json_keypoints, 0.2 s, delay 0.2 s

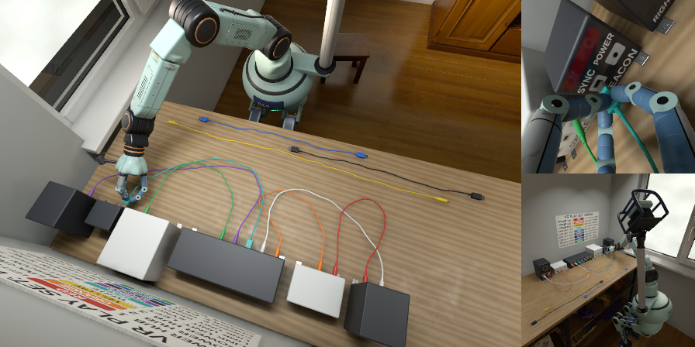R 668 -283 828, 82 -1 -57, -57 0 -82, 6, tips 0 -4 140, 14 4 144, -14 4 144. Base. Camera 799 272 1649, -38 -18 -91, -31 95 -6
{"arm": {"points": [569.0, -281.6, 896.2, 675.2, -283.0, 838.7, 660.2, -283.0, 817.1], "thumb": [0.0, -4.4, 140.2], "index": [14.1, 3.8, 143.8], "middle": [-13.9, 3.9, 143.9]}, "base": [0.0, 0.0, 0.000]}

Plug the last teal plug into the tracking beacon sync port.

{"arm": {"points": [577.2, -281.2, 896.7, 686.3, -282.8, 843.5, 665.7, -282.7, 813.6], "thumb": [0.0, 0.1, 138.3], "index": [-22.9, -6.3, 114.3], "middle": [23.1, -6.1, 113.9]}}
